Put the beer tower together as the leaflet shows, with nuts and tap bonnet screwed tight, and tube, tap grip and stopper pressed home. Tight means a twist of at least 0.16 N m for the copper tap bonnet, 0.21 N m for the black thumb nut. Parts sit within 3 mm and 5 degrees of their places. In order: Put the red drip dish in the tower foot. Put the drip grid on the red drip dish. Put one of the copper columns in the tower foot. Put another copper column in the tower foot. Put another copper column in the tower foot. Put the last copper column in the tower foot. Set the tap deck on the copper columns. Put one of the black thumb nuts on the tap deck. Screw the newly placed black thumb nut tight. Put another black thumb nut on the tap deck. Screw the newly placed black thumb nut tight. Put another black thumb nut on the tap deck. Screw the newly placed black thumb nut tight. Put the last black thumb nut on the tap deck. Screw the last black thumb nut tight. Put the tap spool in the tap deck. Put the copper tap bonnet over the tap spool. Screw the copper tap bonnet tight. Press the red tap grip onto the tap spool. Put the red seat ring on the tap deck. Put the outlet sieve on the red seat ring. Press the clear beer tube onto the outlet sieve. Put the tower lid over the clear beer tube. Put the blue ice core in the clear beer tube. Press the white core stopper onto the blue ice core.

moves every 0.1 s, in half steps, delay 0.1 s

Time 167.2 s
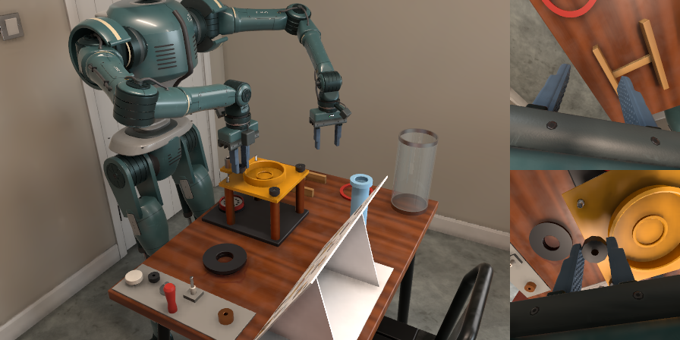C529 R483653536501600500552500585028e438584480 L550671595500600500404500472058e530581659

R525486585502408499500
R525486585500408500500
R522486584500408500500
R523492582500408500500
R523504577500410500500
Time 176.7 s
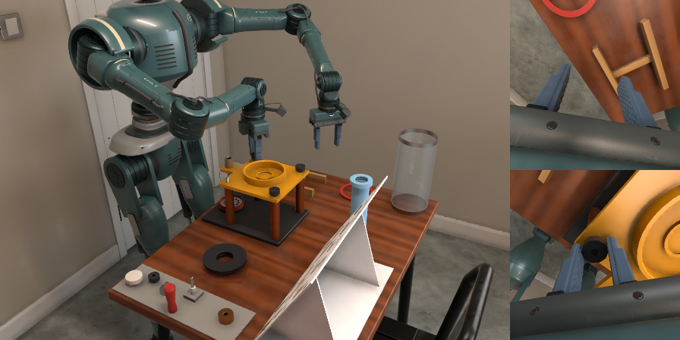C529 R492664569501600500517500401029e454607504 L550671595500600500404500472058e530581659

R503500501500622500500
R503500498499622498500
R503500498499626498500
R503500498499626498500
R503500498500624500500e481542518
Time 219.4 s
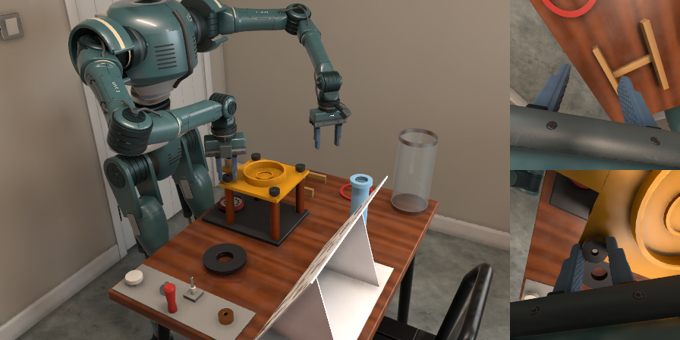C529 R472664537501600500599499488028e426601478 L550671595500600500404500472058e530581659

R500502500502624499500
R500502500502624499500
R500502500500624500500
R500502500501624502500
R502502499503624501500
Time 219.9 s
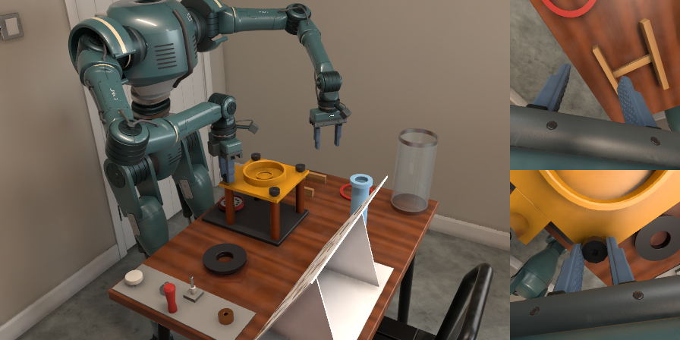C529 R472664537502600500532500405028e423609479 L550671595500600500404500472058e530581659

R502502499500622500500
R502502499500624500500
R502502499500622500500
R502502499500626500500
R502502499500624500500e489530513
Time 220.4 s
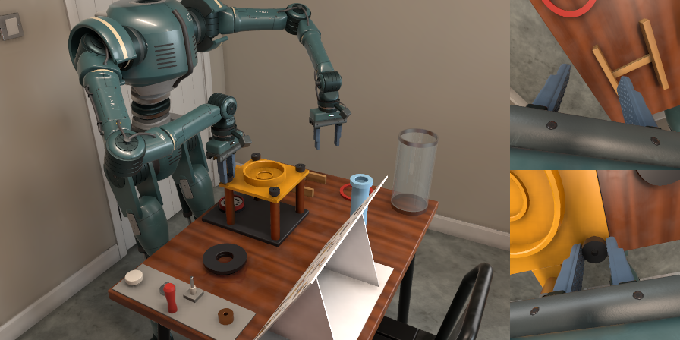C529 R472664538502600500429502430028e420618483 L550671595500600500404500472058e530581659

R502502499500622500500
R502502499500624500500
R500502500500616500500
R500502500500574500500
R500502500500528500500
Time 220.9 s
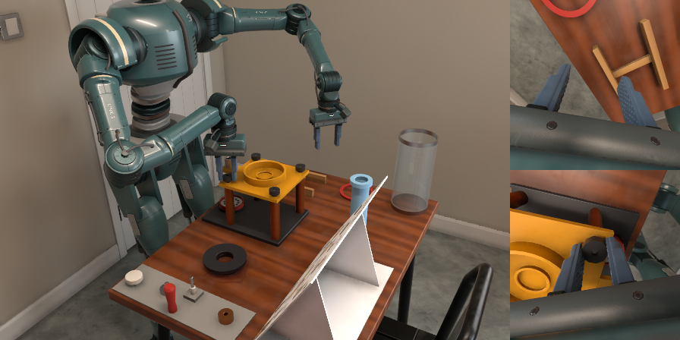C529 R472664538502600500402502520028e417625488 L550671595500600500404500472058e530581659

hold
hold
R500502500500498500511
hold
hold
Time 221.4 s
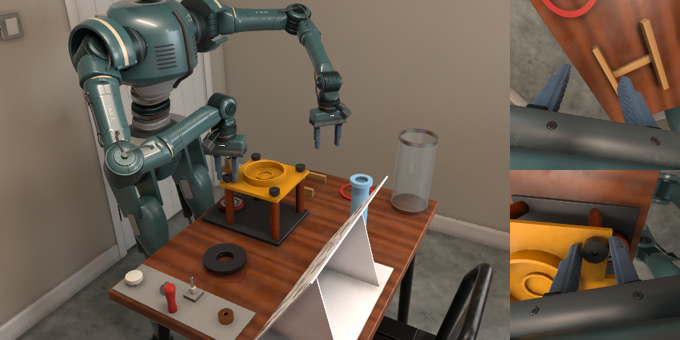C529 R472664537502600500402502522039e417626488 L550671595500600500404500472058e530581659

hold
R500500500500492500500
R502500499500450500500
R502498499500406500500
R500498500500382500500
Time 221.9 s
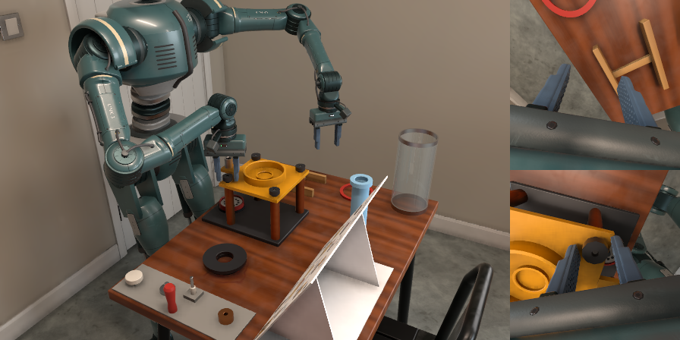C529 R472664537502600500401502487039e418623486 L550671595500600500404500472058e530581659

R500500500500378500500
R500500500500376500500
R500500500500378500500
R500500500500376500500
R500500500500378500500
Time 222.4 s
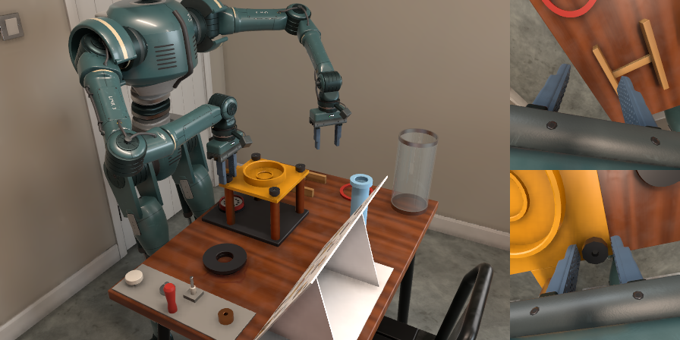C529 R472665537501600500468501405039e421614481 L550671595500600500404500472058e530581659

R500500500500378500500
R500500500500376500500
R500498500500378500500e512466488
R500498500500378500500
R500500500500378500500
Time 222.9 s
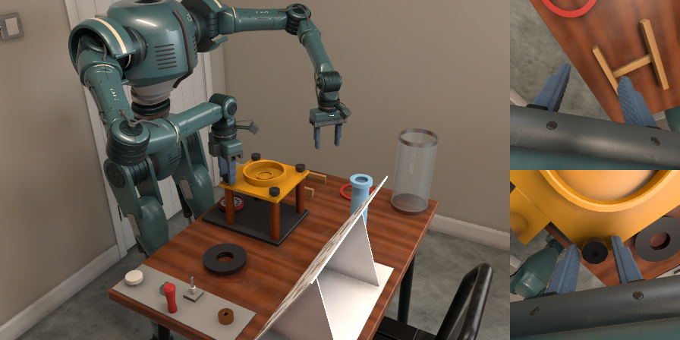C529 R472664537501600500571499429039e425606479 L550671595500600500404500472058e530581659

R500500500500376500500
R500500500500376500500
R500500500500376500500
R500500500500376500500
R500500500500376500500
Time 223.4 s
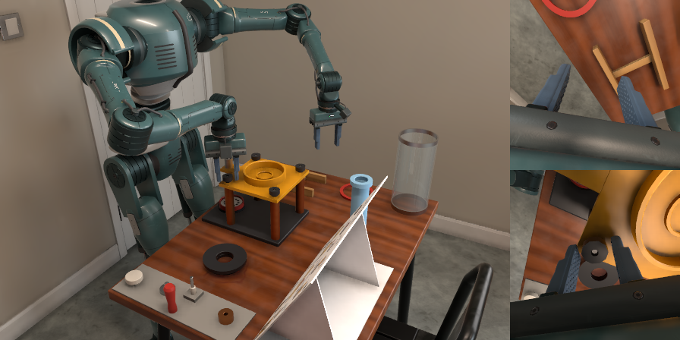C529 R472665537501600500597499523039e427600477 L550671595500600500404500472058e530581659

R500500500500378500500
R500500500500378500500e513470499
R500500500500376500500
R500500500500376500500
R502500499500376500500
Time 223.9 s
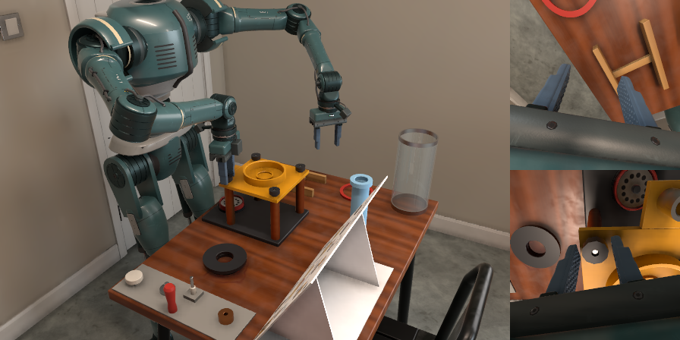C529 R472665537501600501511499599039e430592477 L550671595500600500404500472058e530581659

R500500500498384501486
R500500500498426501500
R500498500500472500500
hold
R500500500500508500500
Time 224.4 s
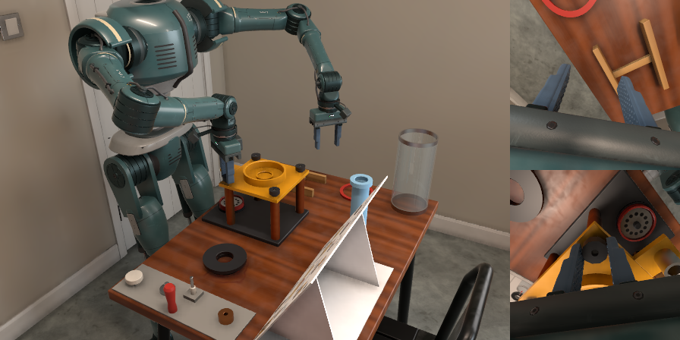C529 R472665537501600500457500590029e432589477 L550671595500600500404500472058e530581659

R500500500500550500495
R500500500500596500500
R500500500500620500500
R500500500500624500500
R500500500500624500500e490520499
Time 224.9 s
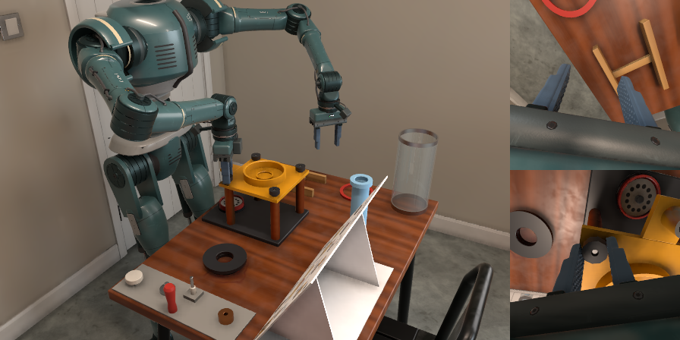C529 R472665537501600500524500597029e430592477 L550671595500600500404500472058e530581659

R500500500500622500500
R500500500500622500500
R500500500502624499500
R500500500502624499500
R500500500500624500500
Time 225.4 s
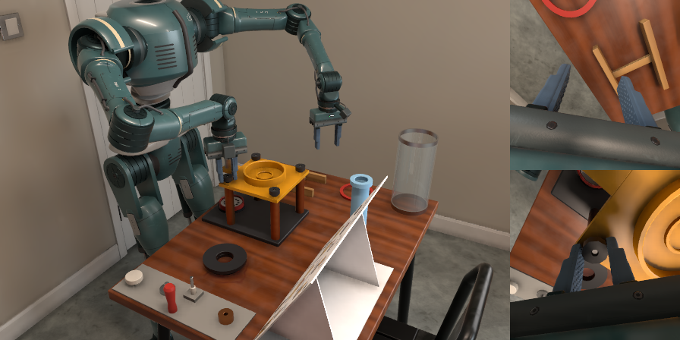C529 R472665537501600500600499510029e427600477 L550671595500600500404500472058e530581659

R500500500500622500500
R500500500500622500500
R500500500500624500500
R502500499500626500500e490524506
R502500499502624499500
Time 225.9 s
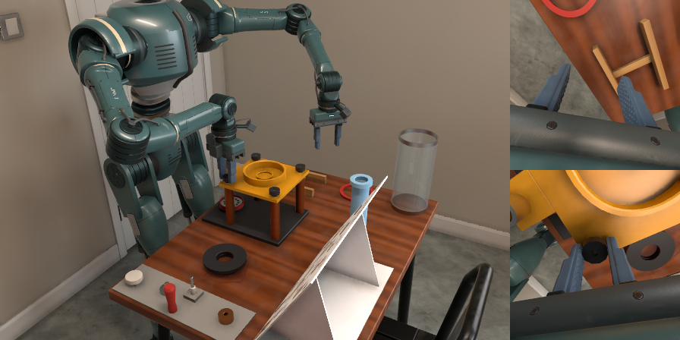C529 R472665537501600500552499415029e424608479 L550671595500600500404500472058e530581659

R502500499502624499500
R502500499500622500500
R502500499500622500500
R502500499500624500500
R502500499502624499500
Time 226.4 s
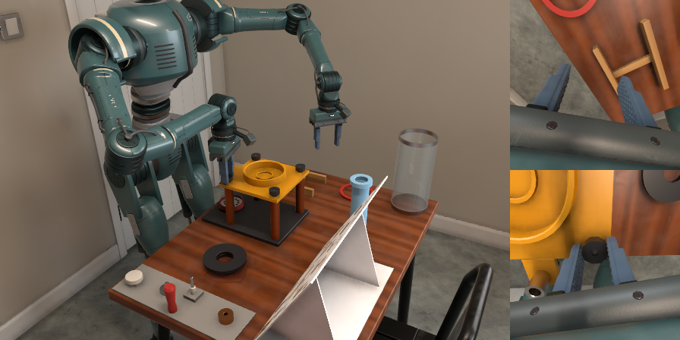C529 R472665538502600500446501416029e421616482 L550671595500600500404500472058e530581659

R502500499502622499500
R502500499500622500500e489530516
R502500499500624500500
R502500499500616500500
R502500499500574500500
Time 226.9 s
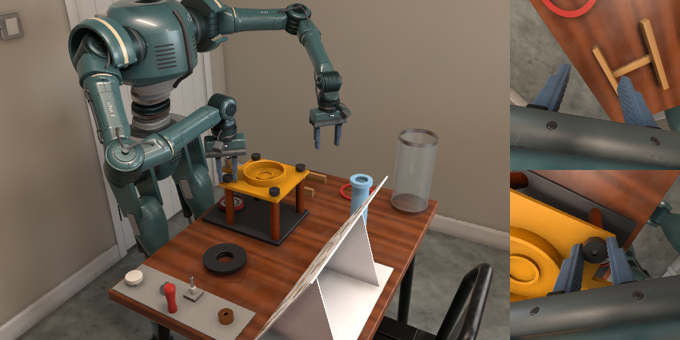C529 R472665538502600500400502509029e417624487 L550671595500600500404500472058e530581659

R502500499500528500500
hold
R500500500500500500500
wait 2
R502500499500498500510
hold
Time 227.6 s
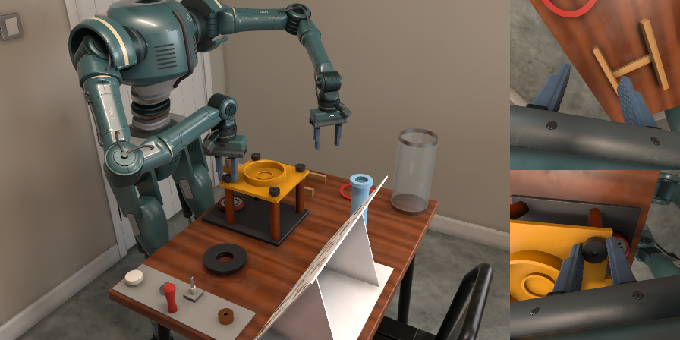C529 R472665538502600500403502522029e417626488 L550671595500600500404500472058e530581659

R500500500
hold
R498500501500492500500
R500500500500450500500
R500500500500406500500
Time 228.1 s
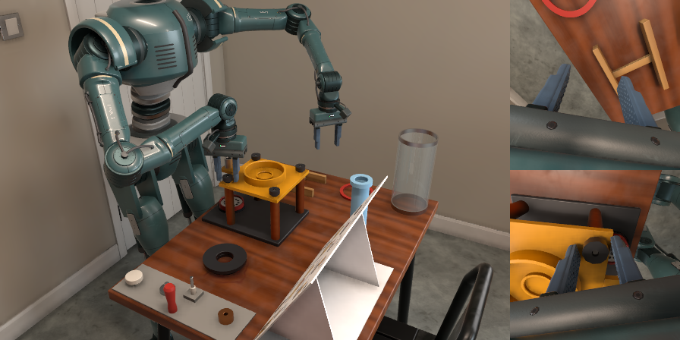C529 R472665537502600500402502520039e417625488 L550671595500600500404500472058e530581659

R500500500500382500500
R500500500500378500500
R500500500500376500500
R500500500500376500500
R500500500500378500500
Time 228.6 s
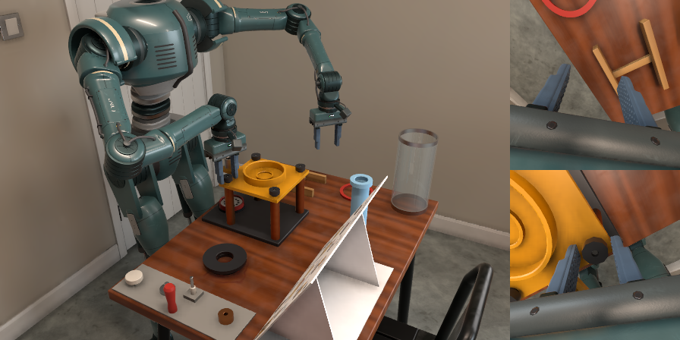C529 R472665537502600500430501428039e420617483 L550671595500600500404500472058e530581659

R502498499500378500500
R500498500500376500500
R500500500500376500500
R500500500500378500500e513464487
R502500499500378500500
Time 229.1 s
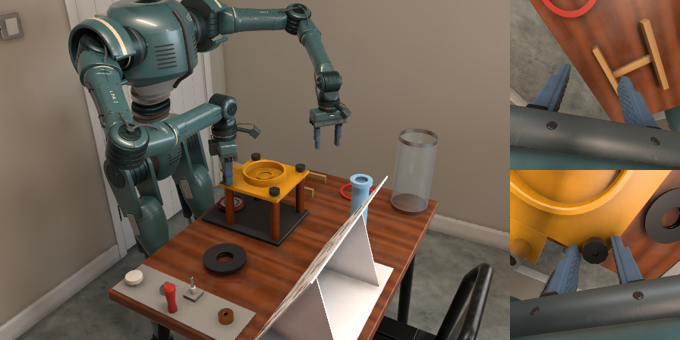C529 R472665538501600500534500406039e423609480 L550671595500600500404500472058e530581659

R500500500500376500500
R500500500500376500500
R500498500500376500500
R500500500500378500500
R500500500500378500500
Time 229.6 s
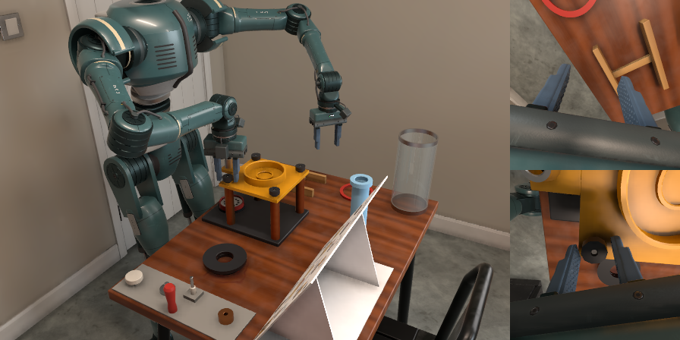C529 R472665537501600500600499501039e427600477 L550671595500600500404500472058e530581659

R500500500500378500500
R500500500500376500500
R500500500500376500500
R500500500500376500500
R500500500500378500500e514468501
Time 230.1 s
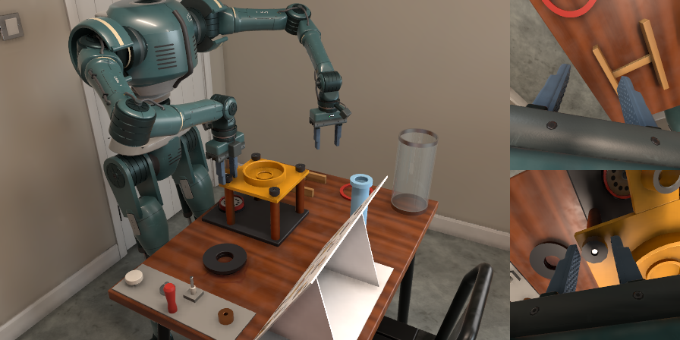C529 R472665537501600501543499590039e430593477 L550671595500600500404500472058e530581659

R500500500500376500500
R500498500500386500487
R500500500500426500500
R500500500
R499500498498496501500
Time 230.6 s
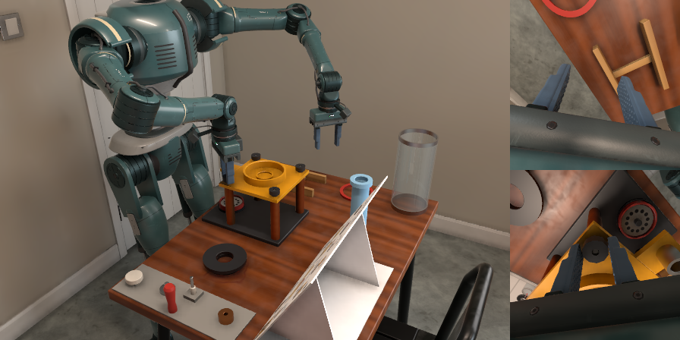C529 R472665537501600501459499591030e432588477 L550671595500600500404500472058e530581659

R499500498498508501500
R499500498500548500495
R499500498500590500500
R499500498500612500500
R499500498500616500500
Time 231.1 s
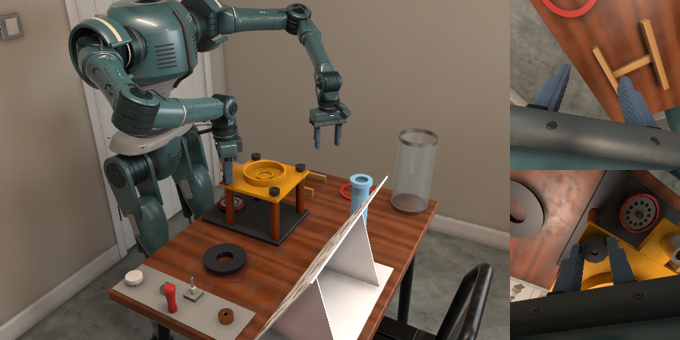C529 R472665537501600501499499600029e431591477 L550671595500600500404500472058e530581659

R500500500500618500500
R500500500500618500500
R500500500500616500500
R500500500500616500500
R500500500500618500500
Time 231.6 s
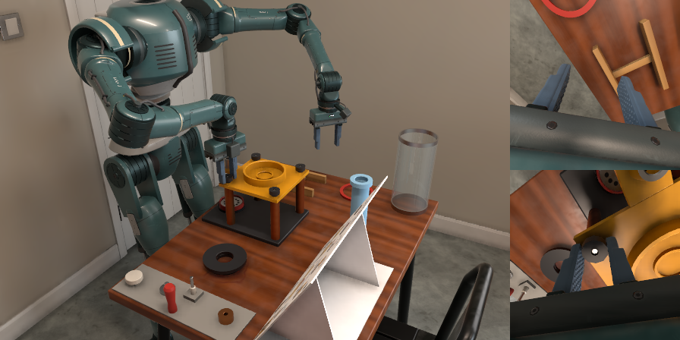C529 R472665537501600500587499550029e428598477 L550671595500600500404500472058e530581659

R500500500500616500500e492520502
R500500500502616499500
R501500502502616499500
R501500502502618499500
R503500501502618499500
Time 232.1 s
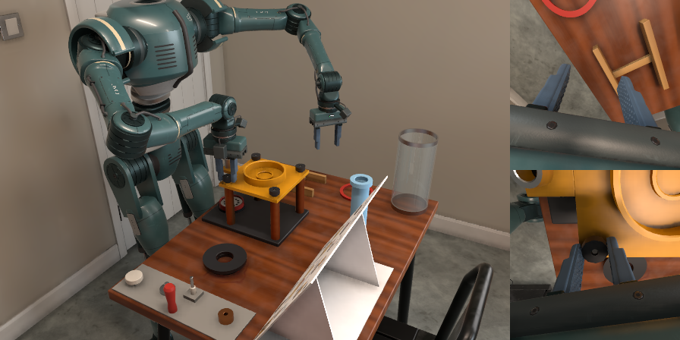C529 R472665537501600500591499458029e426603478 L550671595500600500404500472058e530581659

R503500501502618499500
R503500501500618500500
R503500501502616499500
R503500501502618499500
R502500499502618499500e489524509
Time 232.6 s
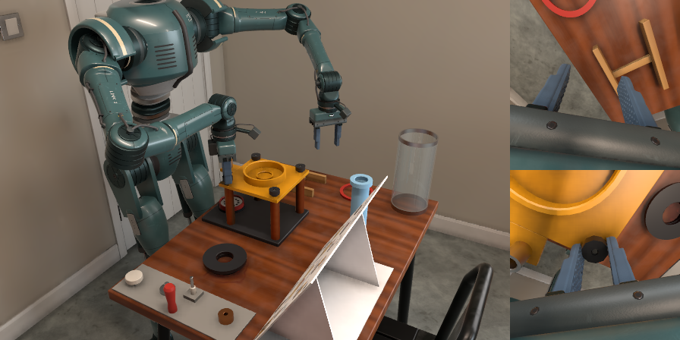C529 R472665537502600500497500400029e422613481 L550671595500600500404500472058e530581659

R502500499502616499500
R502500499502616499500
R502500499500618500500
R500502500501618502500
R501502502503612501500
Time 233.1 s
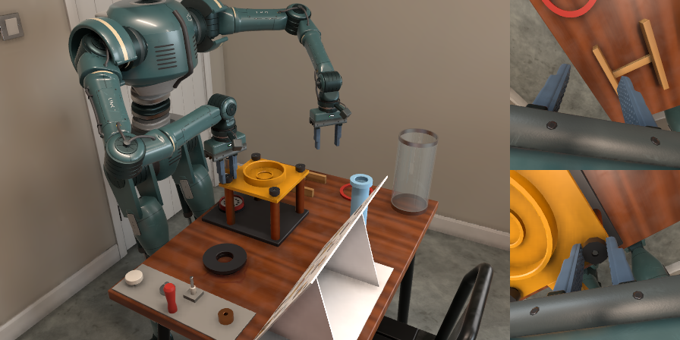C529 R472665537502600500417502444028e420618483 L550671595500600500404500472058e530581659

R501502502500574500500
hold
hold
hold
R500500500502532499500
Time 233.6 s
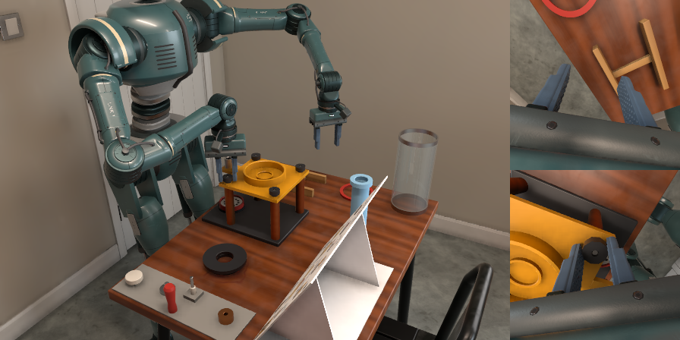C529 R472665537502600500400502494029e418623486 L550671595500600500404500472058e530581659

R500500500502558499500
R501500502500546500500
hold
hold
hold
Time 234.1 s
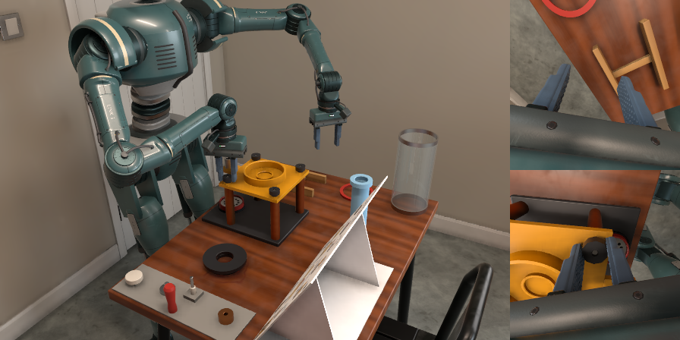C529 R472665537502600500402502522028e417625488 L550671595500600500404500472058e530581659

R500502500500500500514
hold
hold
R500500500
hold
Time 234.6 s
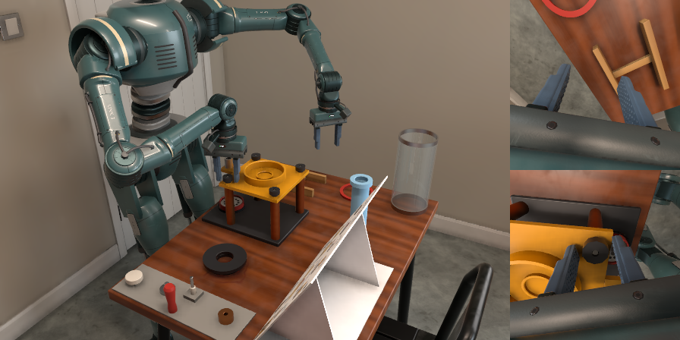C529 R472665537502600500403502522042e417626488 L550671595500600500404500472058e530581659

hold
R500476496
R495456484500498500500
R486476450500490500500
R478510416500484500481
R472536394500480500500
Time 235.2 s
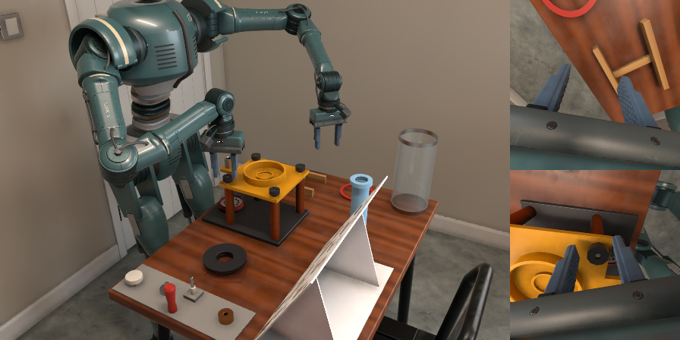C529 R470661528502600500401502516040e411621482 L550671595500600500404500472058e530581659

R469544388500480500500
R469546388500478500500
R468544387500478500500
R468542384500478500500
R468540384500478500500e447462485
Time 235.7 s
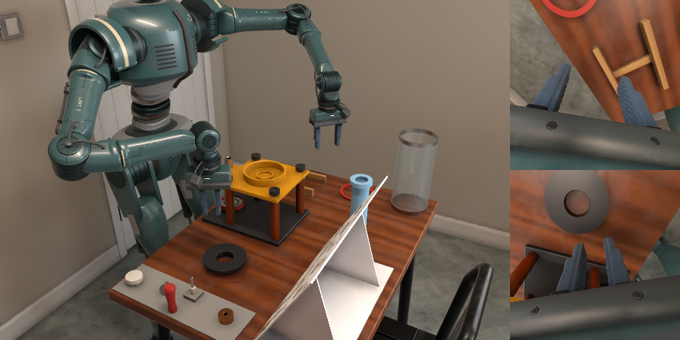C529 R462673498502600501400502497023e390612474 L550671595500600500404500472058e530581659

R468538384500478500500e458464488
R469534386500480500500
R471532392498480501500
R474528406497482499500
R481528432499488498500
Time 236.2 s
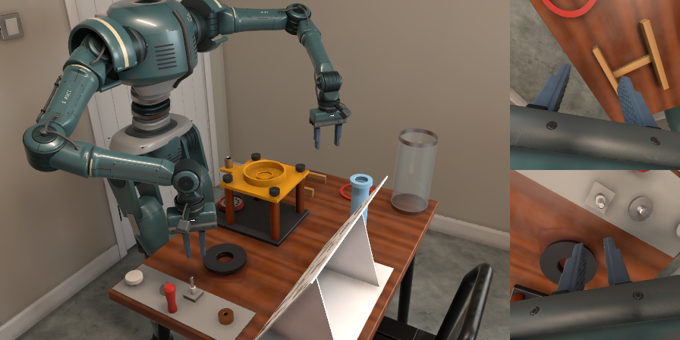C529 R456681471501600500402501480023e383606472 L550671595500600500404500472058e530581659

R488524461500494500500
R495516484
hold
hold
hold
R501520502
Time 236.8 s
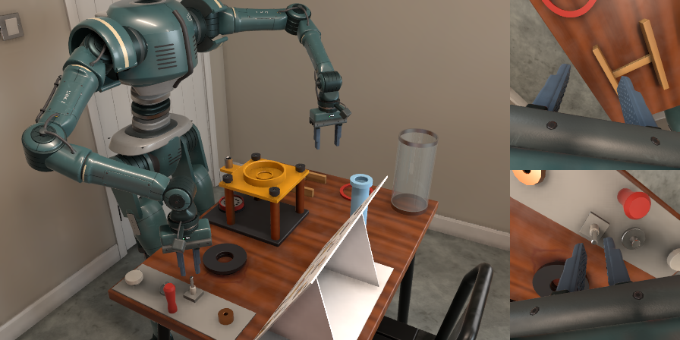C529 R454685464501600500403501476023e382606473 L550671595500600500404500472058e530581659

R501540502
R501546502
R503538501499500498500
R500522500
R500508500
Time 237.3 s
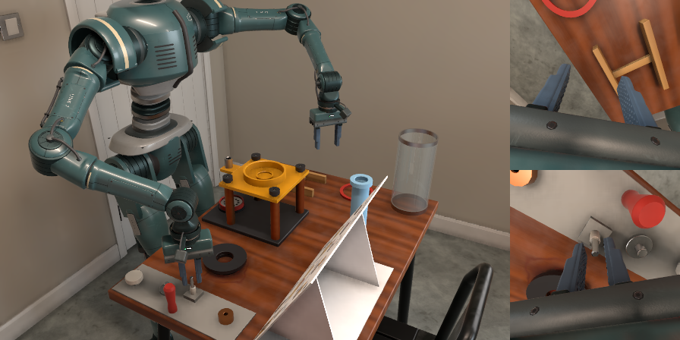C529 R454694464502600500403502476023e384610474 L550671595500600500404500472058e530581659

hold
R500500500500500500477
hold
hold
hold
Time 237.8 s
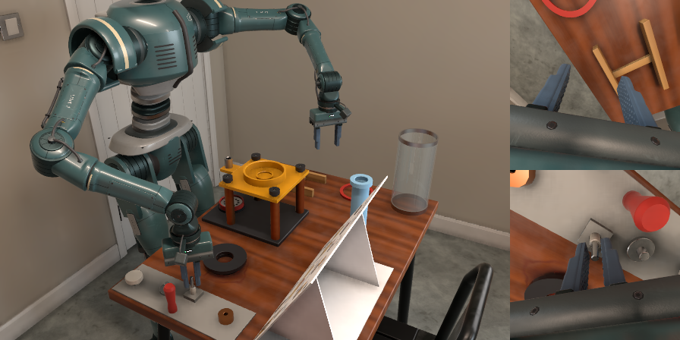C529 R454694464502600500403502476012e384610474 L550671595500600500404500472058e530581659

hold
hold
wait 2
R501476502
R501450506500494500500
R508434530500470500500
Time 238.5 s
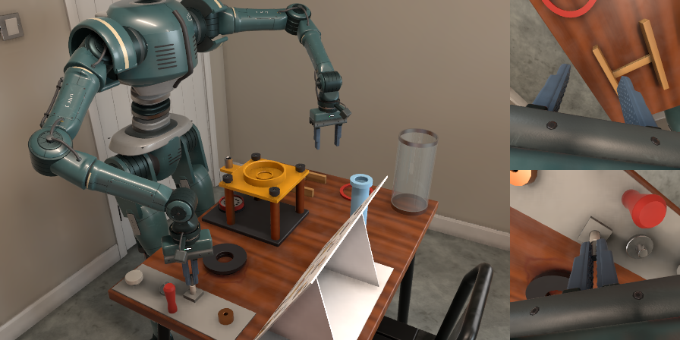C529 R454690465502600500403502475007e383608473 L550671595500600500404500472058e530581659

R513432557500444500500
R516430579500428500500
R517430588501422502500
R518430594501418502500
R520430595501418502500
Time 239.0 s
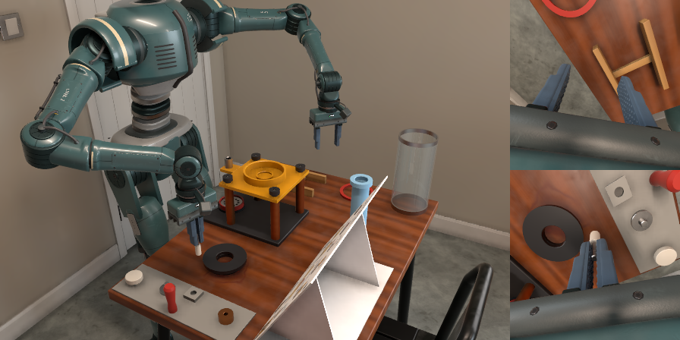C529 R457671485502600500437501422007e384603471 L550671595500600500404500472058e530581659

R520432595501418502500
R521434597500418500500
R523440601502418499500e562500498
R522446603503418501500
R521456606501420502500
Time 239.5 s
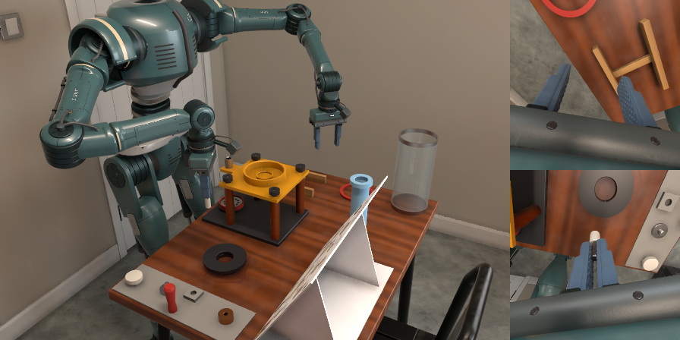C529 R462654511502600500508500400007e397604471 L550671595500600500404500472058e530581659

R522464611500420500500
R523472612500420500500
R524476614500418500500
R526482615500420500500e617486540
R526486615500420500500e616478547
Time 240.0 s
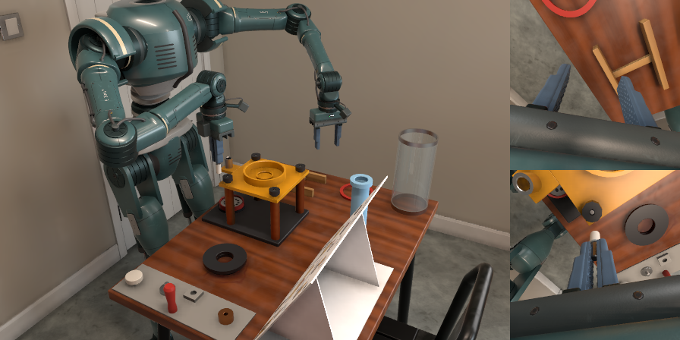C529 R467647540501600499573498432007e426606479 L550671595500600500404500472058e530581659

R522490603503428501500e602470551
R518494589503438501500e584470548
R511502558502462499500e553480534
R506512534500482500500e527500521
R503512512
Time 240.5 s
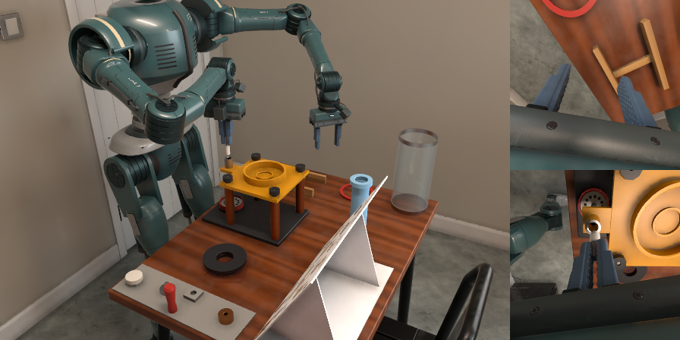C529 R471647559501600499596499472007e444600490 L550671595500600500404500472058e530581659

R502506503
R500500500502500499500
R500500500
hold
hold
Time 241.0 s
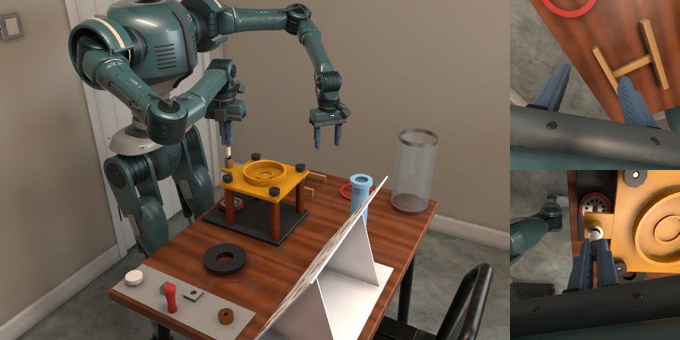C529 R471648560501600500596499472007e444601490 L550671595500600500404500472058e530581659

R499504498
R499510498
R499516498
R499520498
R500528500
R500534500
